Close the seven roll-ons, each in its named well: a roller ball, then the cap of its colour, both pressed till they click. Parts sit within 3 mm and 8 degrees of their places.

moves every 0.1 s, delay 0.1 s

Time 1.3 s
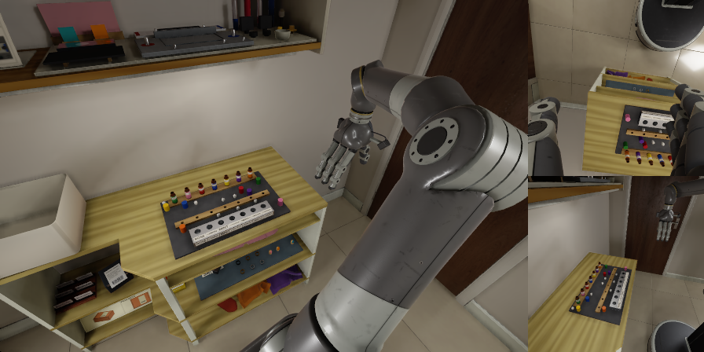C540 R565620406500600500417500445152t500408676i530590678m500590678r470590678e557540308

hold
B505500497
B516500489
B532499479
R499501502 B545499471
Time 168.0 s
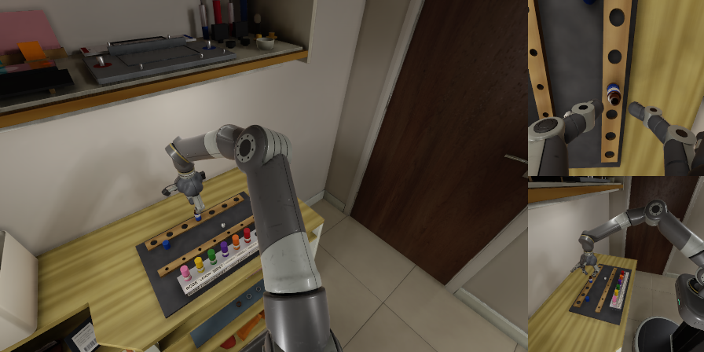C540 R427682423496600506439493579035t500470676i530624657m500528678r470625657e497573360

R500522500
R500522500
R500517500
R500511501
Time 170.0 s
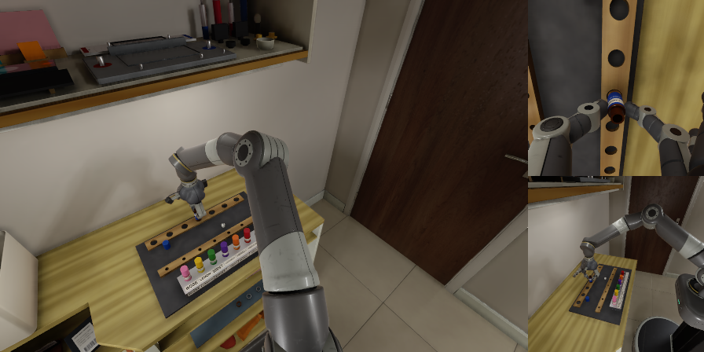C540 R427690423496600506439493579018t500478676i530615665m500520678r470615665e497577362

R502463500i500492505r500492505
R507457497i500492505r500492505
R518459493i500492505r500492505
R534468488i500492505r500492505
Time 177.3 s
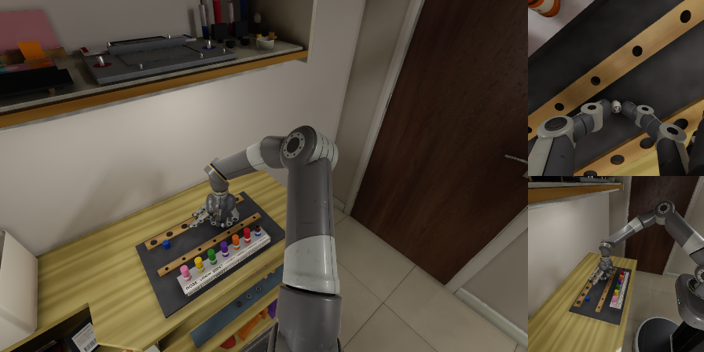C540 R455699414494600500400494501011t500482677i530623658m500517679r470621660e523575362

Rt500504497i500498502m500491495r500499500
R500499500t500505497i500493506m500490495r500495504
R500494500t500507497i500490508m500490496r500493506
R501486499i500490507m500491497r500494504
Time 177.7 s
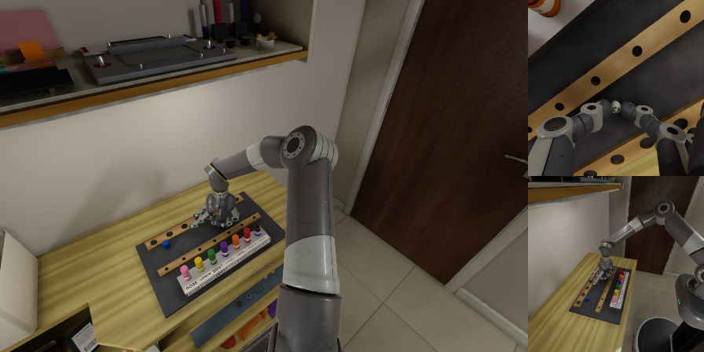C540 R455698414494600500400494501010t500482676i530615665m500515678r470613667e523575362

R508473497500505500500i500493505r500496503
R518463493500513500500i500494504r500496503
R534459487500524500500t500507498i500492505r500495503e523463470
R547461482499533500500i500494504r500498501
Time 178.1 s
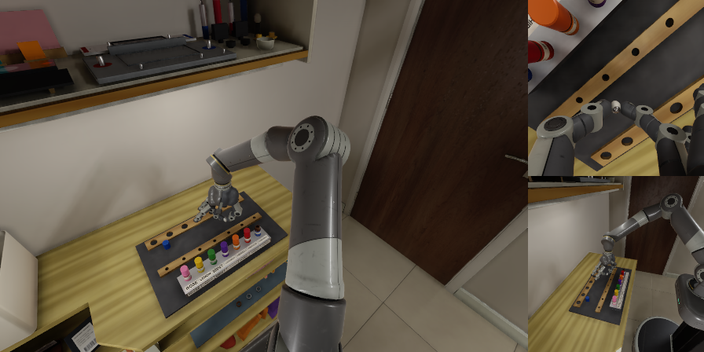C540 R463684411494600502402494521010t500482676i530607671m500516678r470608670e529562353

R555472479499538500500
R555484479499539500500i500497501r500497502
R548496482499534500500i500499500r500495503
R538503486499526500500i500499500r500496502
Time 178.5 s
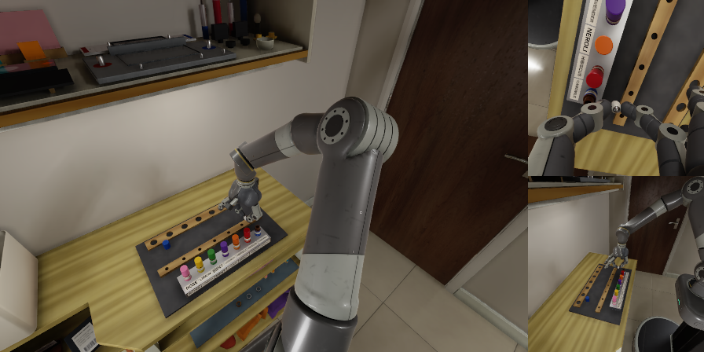C540 R486676402495600505428493569010t500483676i530602673m500516678r470605672e537548336

R522506492499515500500i500496502
R509505497499506499500r500498501
R502503499499502499500i500496502r500496502
Re503501502
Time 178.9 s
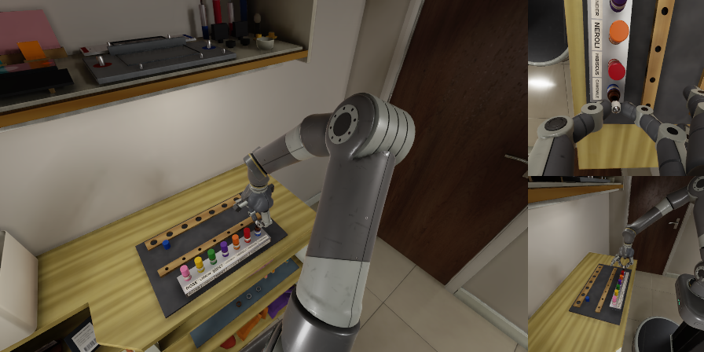C540 R492678400496600504440494579010t500483676i530599675m500516678r470601674e538546333

Ri500498501
Ri500498501r500498501
R500501500501500500500
R501504500503500502500
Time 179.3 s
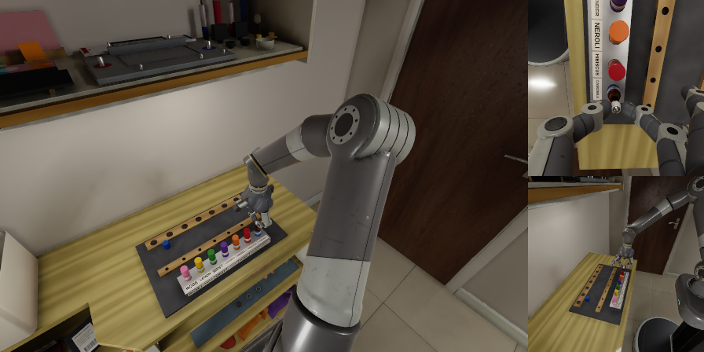C540 R492678400496600505439494579010t500483676i530597676m500516678r470598675e538547334

R502507499504500503500
R502508498
R500506499501500501500
R499505500
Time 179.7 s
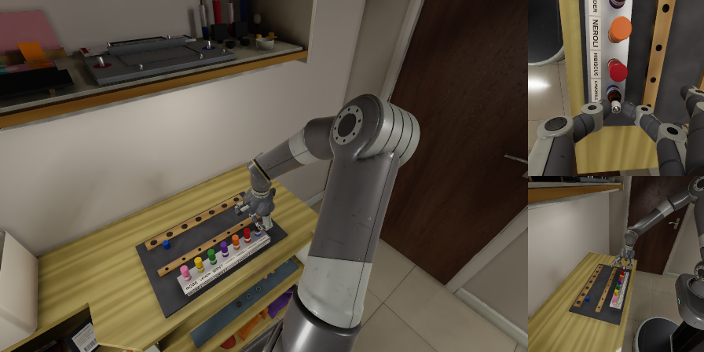C540 R492681399493599508440489579010t500483676i530596676m500516678r470598675e540547333

R500505500
R500504500
R499503500
R500502500
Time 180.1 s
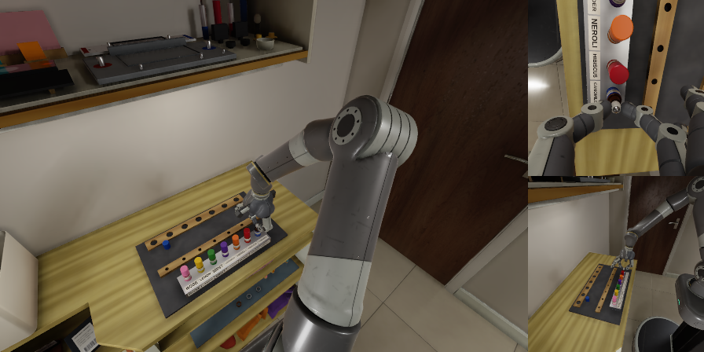C540 R492683400493599509440489579010t500483676i530596676m500516678r470598675e540548334

hold
hold
hold
Rt500504499m500495499
R500501500t500499500m500499500
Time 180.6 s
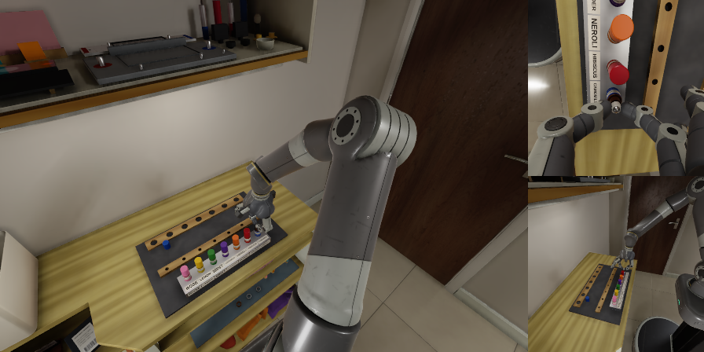C540 R492683400493599509440489579011t500482676i530596676m500516678r470598675e540548335

R500500500t500498500m500501500
R500498500t500497500m500502500
R500495500499500499500t500496500m500504500
R499492500497500498500t500494500i500508496m500506500r500508496
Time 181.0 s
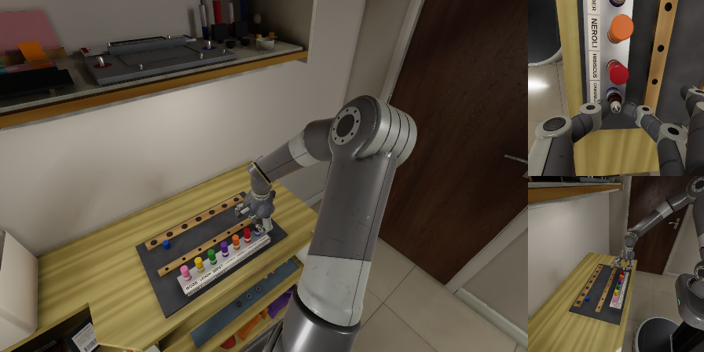C540 R492682400493599508440490579016t500479676i530596676m500519679r470598675e539547334

R498490502495500496500i500516490r500516491
R497489505492500494500i500516490r500515490
R492492510491500493500i500516489r500511492
R488497515491500492500i500513491r500510492
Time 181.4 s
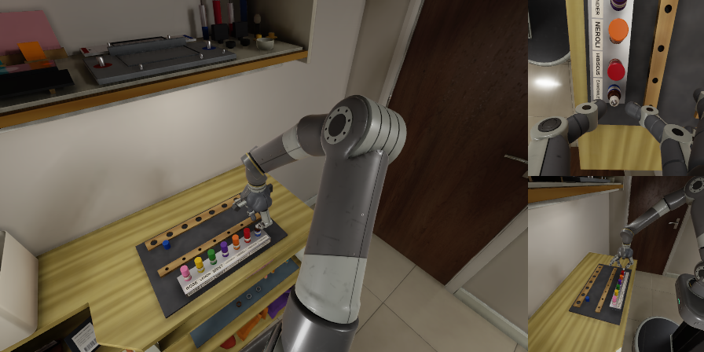C540 R491678402501600498439502580026t500475676i530614665m500523679r470614666e535549339

R489501513492500493500i500510492r500510492
R493504509494500495500
R498506504i500503497r500504496
R499508501r500502498
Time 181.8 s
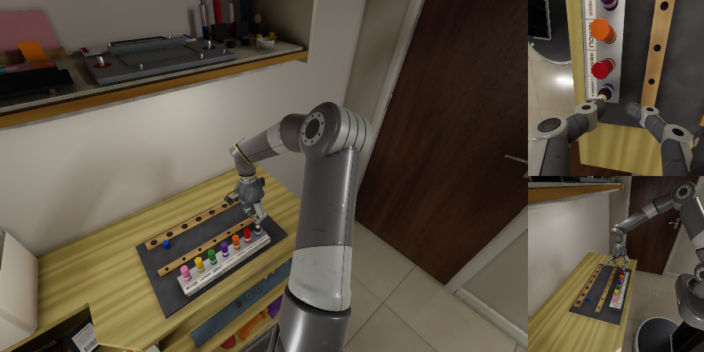C540 R487680405508599488440514579026t500474676i530624658m500524679r470623658e529556347

R500511500
R500514500
R500517500e503509506
R500518500e505509506
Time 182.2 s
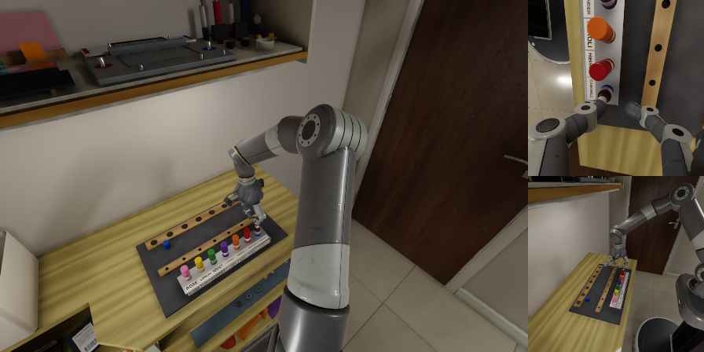C540 R487681406509599488440515579026t500474675i530624657m500524679r470624657e528557349

R501518500
R500518500
hold
hold
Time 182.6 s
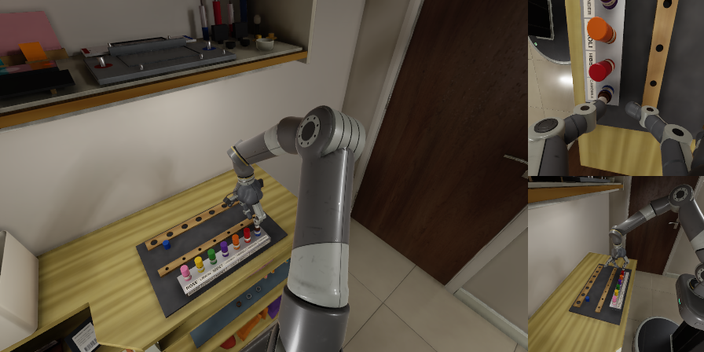C540 R487681406510599487440517579026t500474674i530624657m500524679r470624657e528558350

R501511500t500495503m500504500
R501503500t500494503
R501489500t500494503
R499475499t500495502
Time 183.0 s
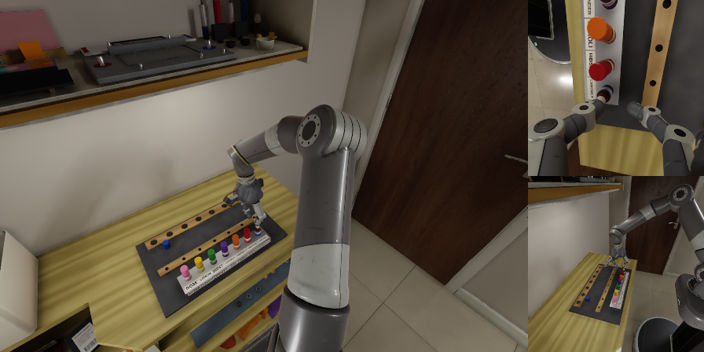C540 R487679405509599487440516579034t500470677i530624657m500527679r470624657e529556347

R492472498t500498500
R482480496502500501500t500501499
R465491494502500502500
R451498491503500502500e484501504
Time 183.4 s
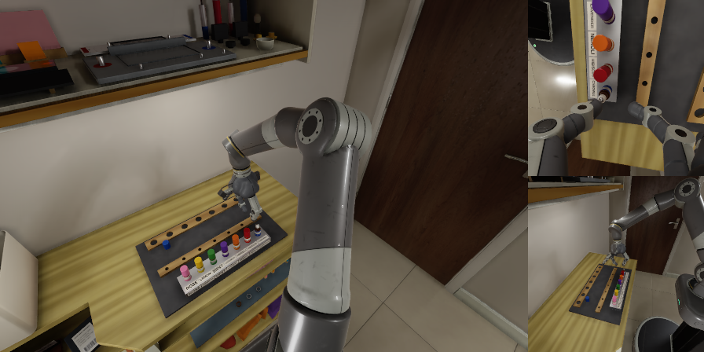C540 R479671404507599490440512579035t500469676i530624657m500527679r470624657e525551343

R443504489503500502500
R441509488503500503500
R440513488504499503500
R440516488504499503500
